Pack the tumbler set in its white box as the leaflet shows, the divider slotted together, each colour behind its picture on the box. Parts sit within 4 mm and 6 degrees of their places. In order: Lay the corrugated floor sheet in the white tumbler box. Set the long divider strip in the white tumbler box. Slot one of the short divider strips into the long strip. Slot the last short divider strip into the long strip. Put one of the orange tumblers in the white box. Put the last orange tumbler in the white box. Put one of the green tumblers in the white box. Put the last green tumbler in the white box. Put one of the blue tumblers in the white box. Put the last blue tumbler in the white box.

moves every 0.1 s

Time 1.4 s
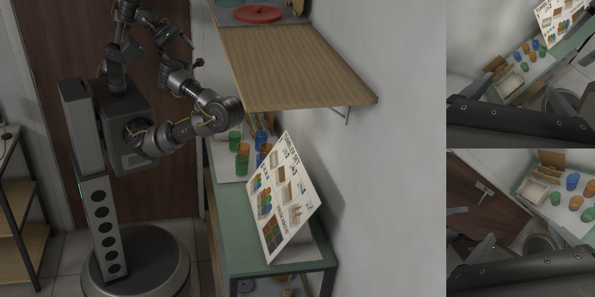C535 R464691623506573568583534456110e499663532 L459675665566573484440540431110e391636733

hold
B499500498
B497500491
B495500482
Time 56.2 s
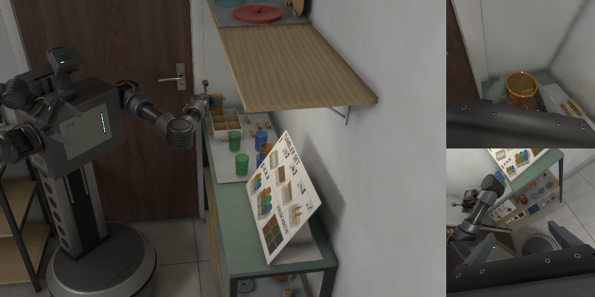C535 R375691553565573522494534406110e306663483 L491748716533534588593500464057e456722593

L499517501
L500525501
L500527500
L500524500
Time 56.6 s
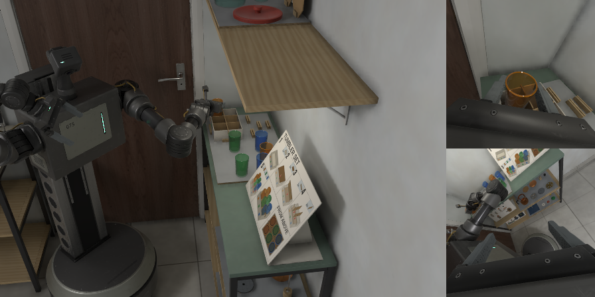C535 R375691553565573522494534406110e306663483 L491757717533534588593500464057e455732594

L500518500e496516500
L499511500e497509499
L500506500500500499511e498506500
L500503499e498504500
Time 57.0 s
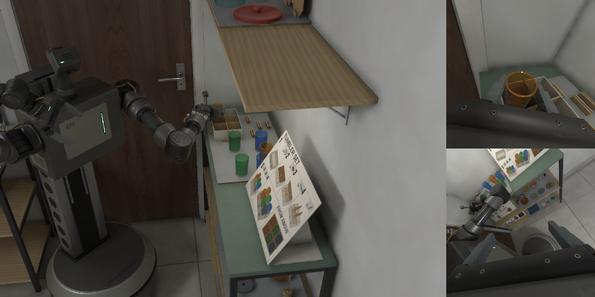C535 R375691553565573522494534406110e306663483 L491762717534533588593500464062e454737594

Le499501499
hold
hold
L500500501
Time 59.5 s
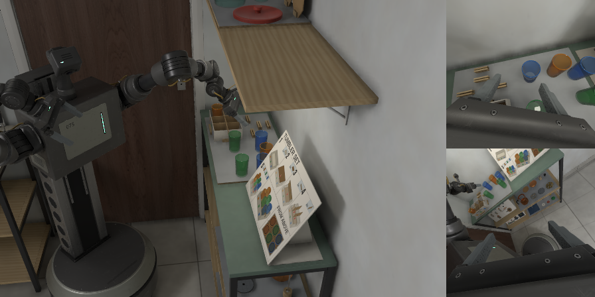C535 R375691553565573522494534406110e306663483 L528745660566575496471520407080e456661618

L522506460498531514500
L522507460498531514500e522503533
L520507462498530513500
L519507465498528512500
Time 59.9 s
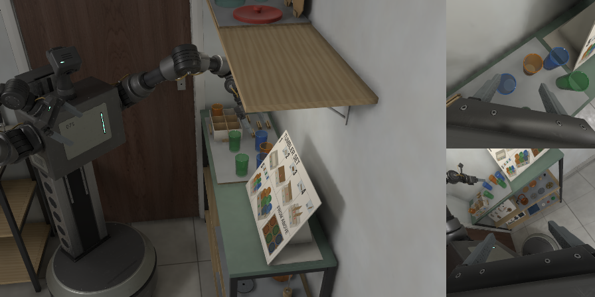C535 R375691553565573522494534406110e306663483 L537747644543585469431509428080e464662630

L515509472499522510500
L512512478499516507500
L508511486499508504500
L504508493
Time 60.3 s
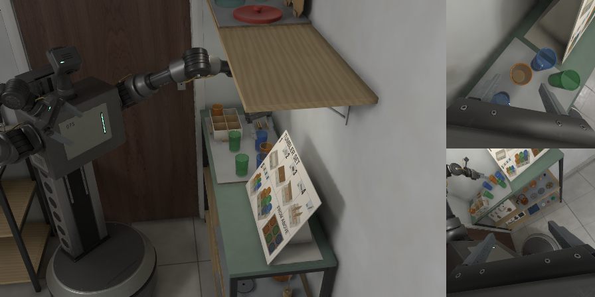C535 R375691553565573522494534406110e306663483 L542752634525588460416500446080e472669638

L501503498500501500500
hold
L499501500500500500500
L500501500
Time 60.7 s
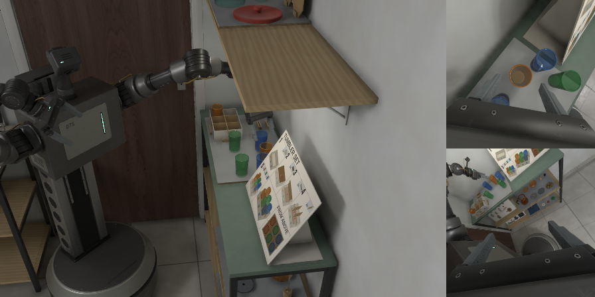C535 R375691553565573522494534406110e306663483 L542752634525588460415500447080e473670638

L500502499
L502509496
L504518492500499500500
L507526488
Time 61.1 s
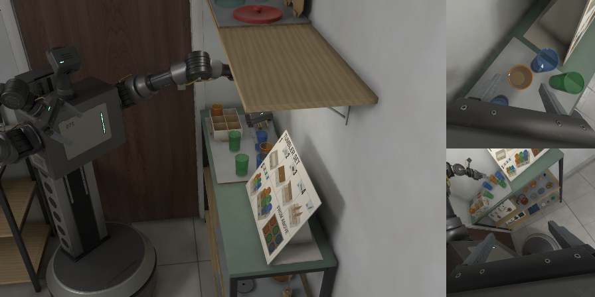C535 R375691553565573522494534406110e306663483 L542755633525588460415500447080e474672637

L507528487
L506522490
L503513494
L501505498
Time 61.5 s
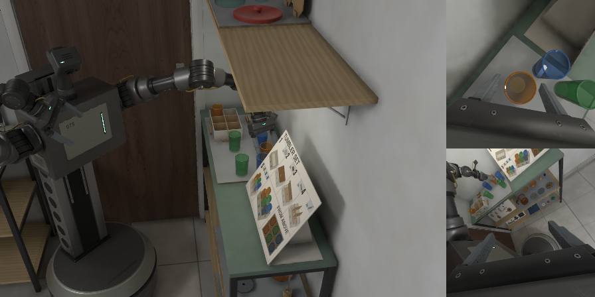C535 R375691553565573522494534406110e306663483 L545765628525588460416500446080e476679635

L500501499
hold
L500500500500500500471
hold
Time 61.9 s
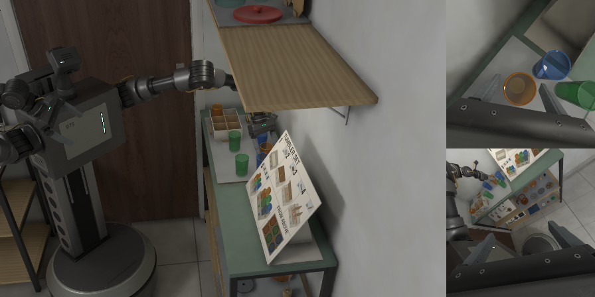C535 R375691553565573522494534406110e306663483 L545766628525588460416500446077e476679635

L500500500
hold
hold
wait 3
L500490500
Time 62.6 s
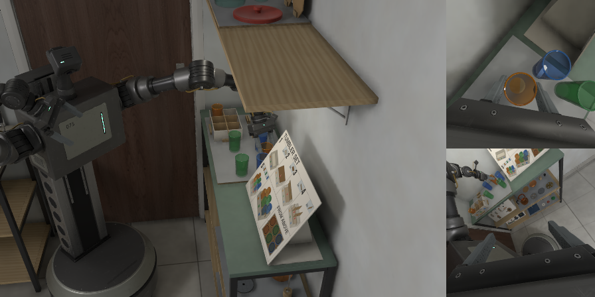C535 R375691553565573522494534406110e306663483 L545766628525588460416500446057e476679635

L500477500
L500462500500499500500
L499453501e487471508
L498453504500498500500
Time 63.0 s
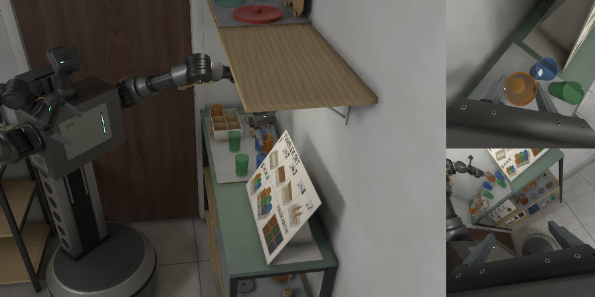C535 R375691553565573522494534406110e306663483 L545753628525588461416500445057e473671636

L496460509500497500500
L491474520500497500500
L486486532500496500500
L482495543500496500500
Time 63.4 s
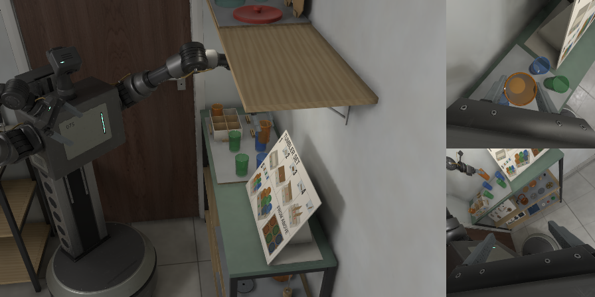C535 R375691553565573522494534406110e306663483 L542741636528588462419500441057e468662640

L480498549500495500500e495487517
L478500551500495500500e493482525
L478500551500495501500e493483527
L477500552500495501500e495487526
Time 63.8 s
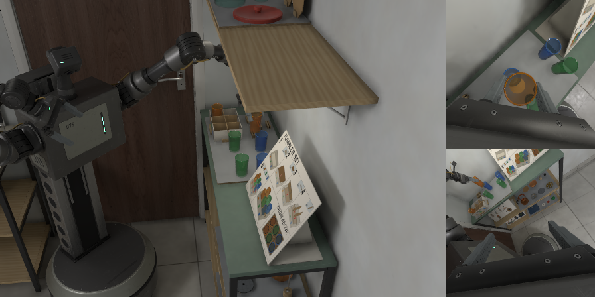C535 R375691553565573522494534406110e306663483 L533740656530588464423500436057e466656649

L477500552500495501500e497492525
L478499551500495500500e497493525
L479500551500494500500e497494527
L478500551500494500500
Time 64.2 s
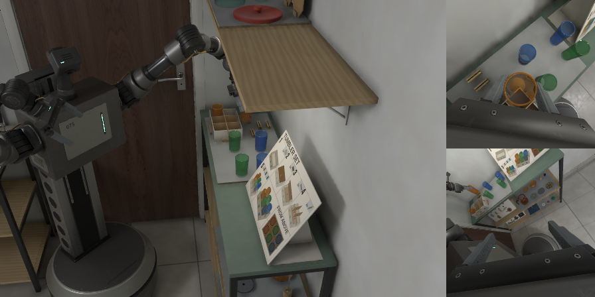C535 R375691553565573522494534406110e306663483 L524740678533588466429500430057e465653660

L478500551500495500500e493492534
L478499551501495500500e489490539
L478500551501495501500e489492539
L479500548500495501500
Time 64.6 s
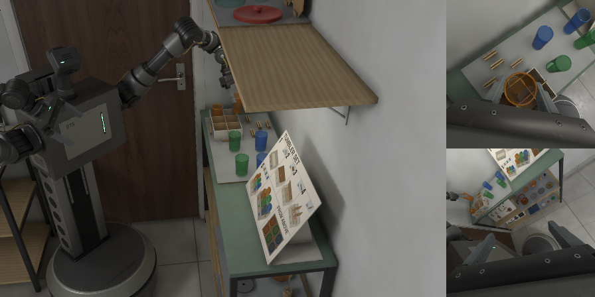C535 R375691553565573522494534406110e306663483 L515740699535588469434500425057e461650675

L481500543500495500500
L485503534500496500500
L490507524
L495515513501498500500
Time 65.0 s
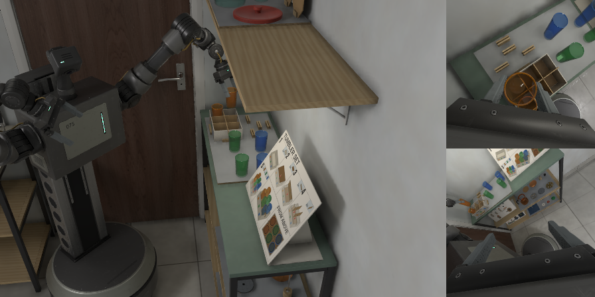C535 R375691553565573522494534406110e306663483 L509742713537588470438499422057e459651685

L498521504
L500518500
L500511499
hold
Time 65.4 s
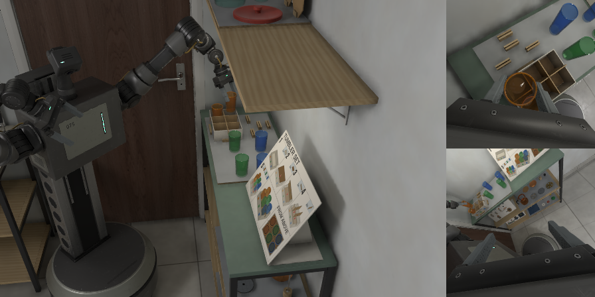C535 R375691553565573522494534406110e306663483 L508749714537588472439500421057e462654686

hold
hold
hold
L500507499
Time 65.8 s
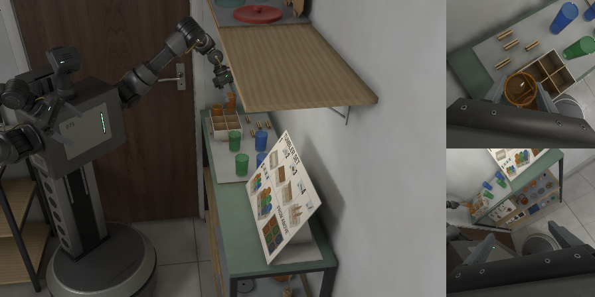C535 R375691553565573522494534406110e306663483 L508749714537588472439500421057e463654686

L499516499
L499525500
L500528500
L500525500
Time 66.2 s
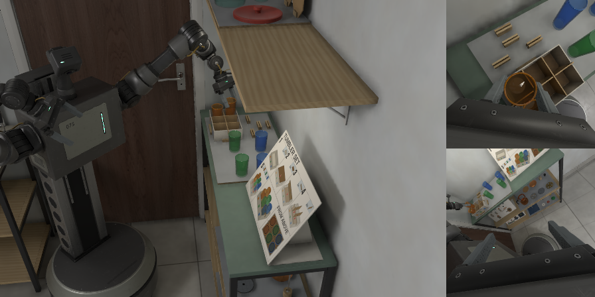C535 R375691553565573522494534406110e306663483 L508758714537588471439500421057e466660688

L500519500
L499512500
L499507500500500500510
L499503500500500500509
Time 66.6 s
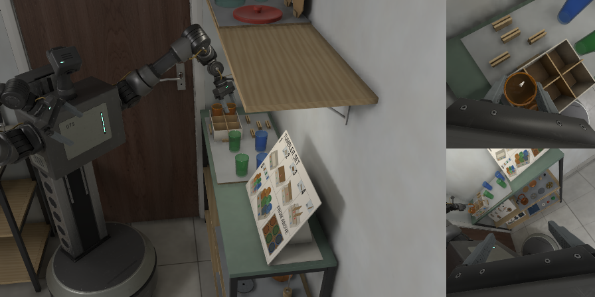C535 R375691553565573522494534406110e306663483 L508764714537588471439500421057e468663689

hold
hold
hold
hold
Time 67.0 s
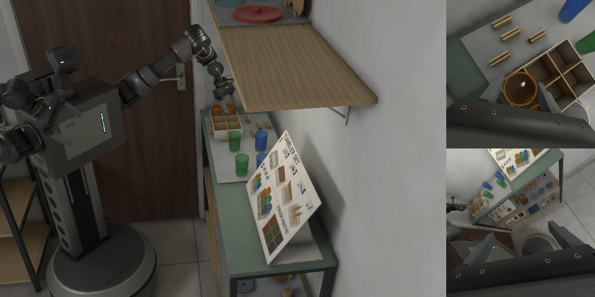C535 R375691553565573522494534406110e306663483 L508765714537588471439500421066e469664689

hold
hold
hold
L496490503e493492503
L492481505500500500514
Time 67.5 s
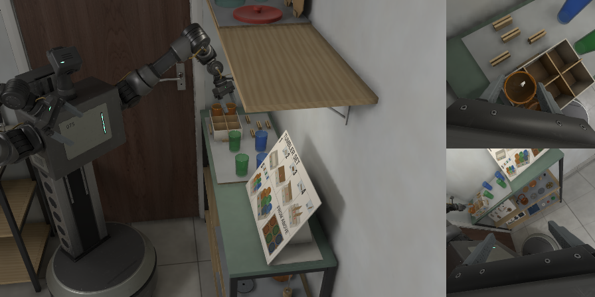C535 R376691553565573522494534406110e306663483 L507762715537588471439500421066e468662689

L491478501500499500500
L493480493
L497485479500497501500
L500489465500496501500
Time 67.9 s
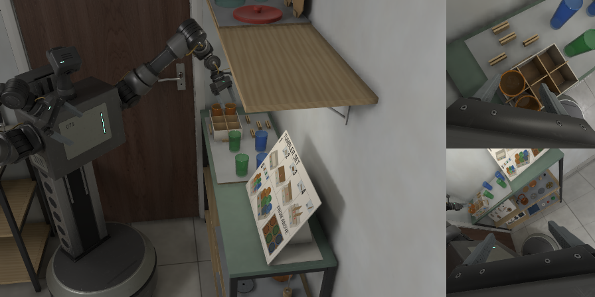C535 R375691553565573522494534406110e306663483 L505755710538589473442500419080e464656685

L500492452501495501500
L500493446501495502500
L500493444501494502500
L500493444500494502500
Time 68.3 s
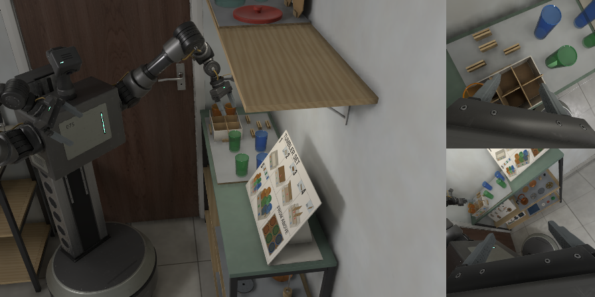C535 R375691553565573522494534406110e306663483 L505752688538590477448500414080e464652662

L500494444500494501500e486493442
L500494445501494501500e482495442
L500494447501494501500
L500495450501495502500
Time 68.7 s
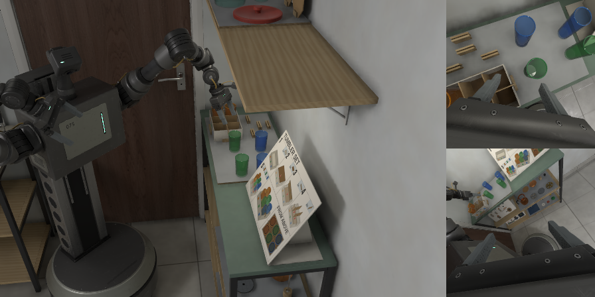C535 R375691553565573522494534406110e306663483 L505750668538590481455500411080e457650638

L502500462500496501500
L504506473500498501500
L504508487
L504507495
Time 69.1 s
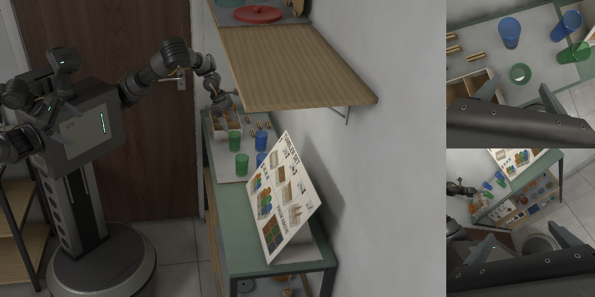C535 R375691553565573522494534406110e306663483 L507752656537591483459500409080e454653625

hold
L500501500
hold
L500500500500499500500
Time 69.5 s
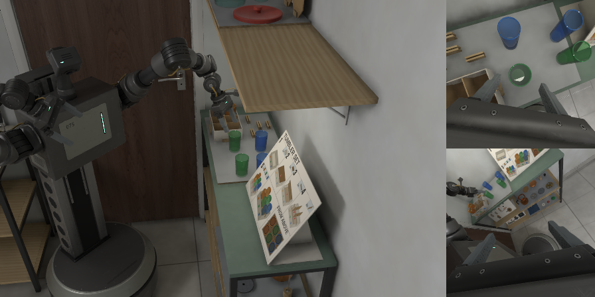C535 R375691553565573522494534406110e306663483 L507752655538591483458500409080e454654625

L500500500
hold
L500501500
L504509499
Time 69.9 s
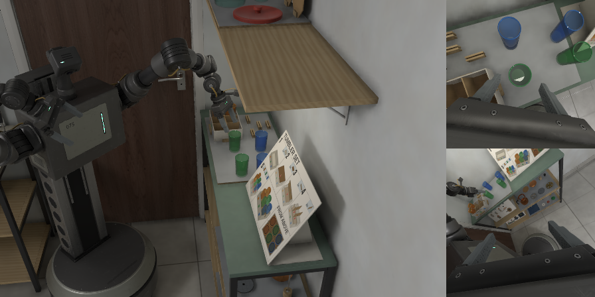C535 R375691553565573522494534406110e306663483 L507753655538591483459500409080e454654625

L508519497500501500500
L512527496
L513529495
L510523496
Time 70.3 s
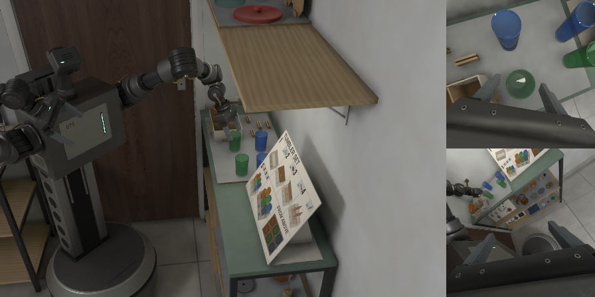C535 R375691553565573522494534406110e306663483 L512763654537591483458500409080e461662624

L505513497e507508501
L502505499
hold
hold
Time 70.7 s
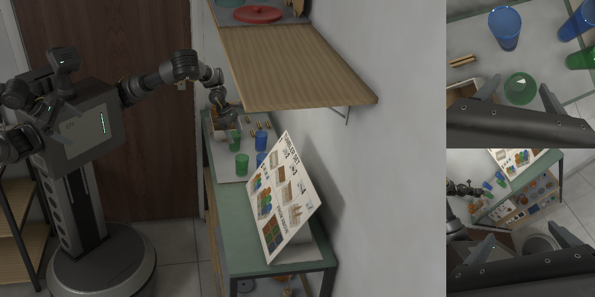C535 R375691553565573522494534406110e306663483 L513766653537591483458500409080e463664624

L500500500500500500471
hold
hold
hold
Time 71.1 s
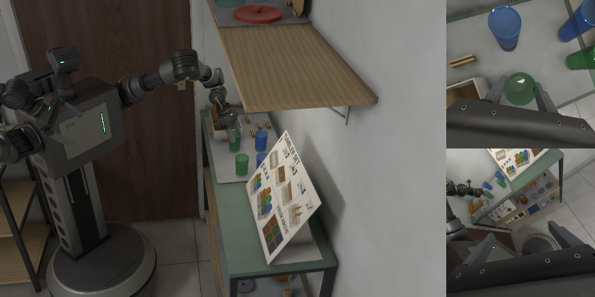C535 R375691553565573522494534406110e306663483 L513766653537591483458500409057e463664624

hold
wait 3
L500490500
L500478501
L498466504500502500500
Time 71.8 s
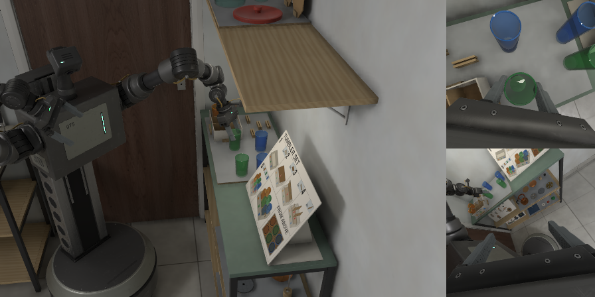C535 R376691553565573522494534406110e306663483 L513762653537591483458500409057e461661624

L495459509500503500500
L490463520500504500500
L486473531500504500500
L483487540500506500500e500482539
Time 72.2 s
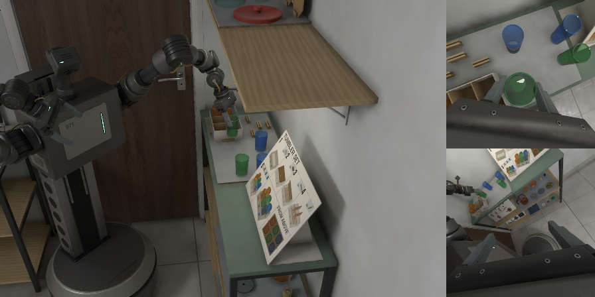C535 R375691553565573522494534406110e306663483 L509748661537591481454500411057e455651631

L480495546500507500500
L478499550500507500500
L478500550500506500500
L479500547500506501500
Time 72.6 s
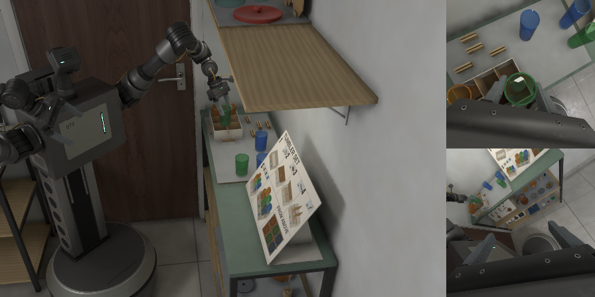C535 R375691553565573522494534406110e306663483 L502746678535591478446500416057e457647650

L480500542500506501500
L485502533500505500500
L489505523500503500500
L494506513500502500500
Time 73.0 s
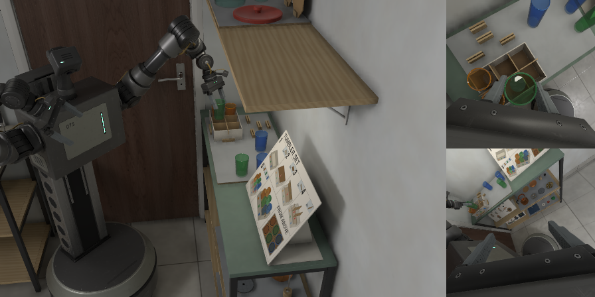C535 R375691553565573522494534406110e306663483 L494747695533591475440500420057e459646665

L498505505
L500503501
hold
hold
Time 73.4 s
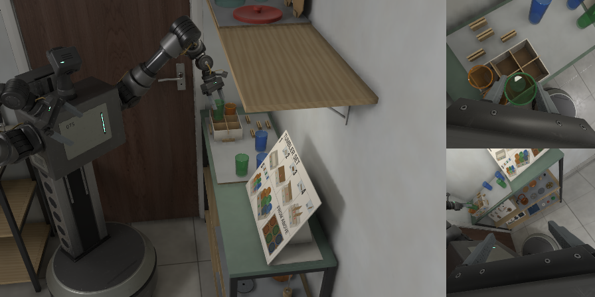C535 R375691553565573522494534406110e306663483 L493749696533591474439500421057e460647667

hold
L499507500e502502503
L499516500e507507506
L500524500e512513508
